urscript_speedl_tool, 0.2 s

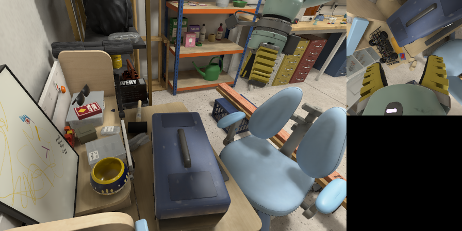R 190 188 377, -20 94 -28, 20 32 93, 76. Camera 649, 4 63 78, 100 -6 0

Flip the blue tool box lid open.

speedl(in_tool([-0.021, 0.005, 0.046, 0.33, 0.16, 0.87]), a=5)
rq_move(36)
